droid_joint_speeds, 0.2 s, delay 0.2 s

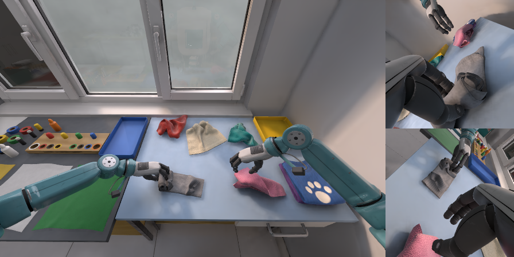R joints 40 43 -31 105 78 -79 -43, 464 -197 818, 0 0 -100, 21 98 0, 40, tips 15 19 124, 21 74 125, 4 75 126. L joints 50 48 -70 88 126 -34 -83, 477 128 733, 11 -40 -91, -22 88 -41, 12, tips 15 -30 124, 21 -57 126, 4 -57 126. Torso joints 243. Base. Head 0 43. Camera 177 0 1303, 73 0 -68, 0 -100 0

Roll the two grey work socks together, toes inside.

[0.00, 0.00, 0.00, 0.00, 0.00, 0.00, 0.00, 0.59, 0.000, 0.000, 0.000, 0.000, 0.000, 0.000, 0.000, 0.000, 0.000, 0.11, 0.07, -0.04, 0.02, -0.05, -0.13, 0.10, 0.99, 0.000, 0.000, 0.000, 0.000, 0.000, 0.000, 0.000, 0.000, 0.000, 0.000, 0.000, 0.000, 0.00, 0.00, 0.00]
